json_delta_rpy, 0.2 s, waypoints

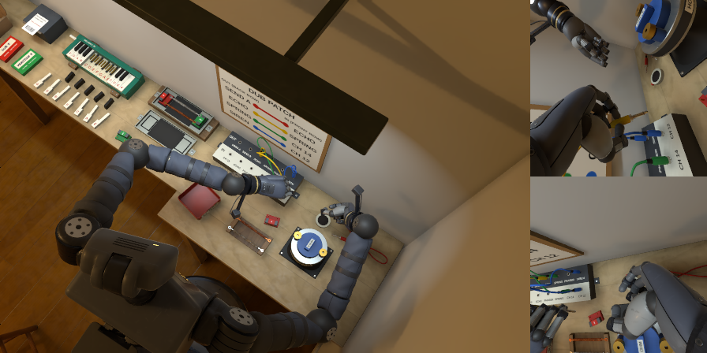R 563 -263 193, -18 78 -59, 71 -32 -63, 13, tips 18 27 107, 18 66 108, 7 43 74, -10 40 66, -21 39 60. L 572 -100 154, 60 -7 -79, -15 97 -20, 1, tips 18 -35 106, 19 -57 108, 7 -45 63, -10 -42 56, -22 -42 51. Base. Camera 53 -301 1647, 32 17 -93, 51 -86 2

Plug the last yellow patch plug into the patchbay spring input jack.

{"right": {"position": {"x": 0.2, "y": 0.2, "z": 0.0}, "rotation": {"roll": -0.1, "pitch": 0.1, "yaw": 0.0}, "thumb": {"thumb_x": 0.0, "thumb_y": 0.1, "thumb_z": -0.1}, "middle": {"middle_x": 0.0, "middle_y": -0.1, "middle_z": -0.4}, "ring": {"ring_x": 0.0, "ring_y": 0.1, "ring_z": -1.0}, "little": {"little_x": -0.2, "little_y": 0.5, "little_z": -0.3}}, "left": {"position": {"x": 6.4, "y": 59.4, "z": 18.6}, "rotation": {"roll": 6.4, "pitch": -15.4, "yaw": -6.9}, "grip": 0.00, "thumb": {"thumb_x": 1.3, "thumb_y": -15.8, "thumb_z": -9.4}, "index": {"index_x": 2.7, "index_y": 14.5, "index_z": -9.8}, "middle": {"middle_x": -0.5, "middle_y": 0.0, "middle_z": 0.6}, "ring": {"ring_x": -0.2, "ring_y": -0.2, "ring_z": -0.1}, "little": {"little_x": 0.7, "little_y": 1.0, "little_z": 0.6}}, "base": {"forward": -0.2, "left": 0.0, "turn_left": 0.0}}
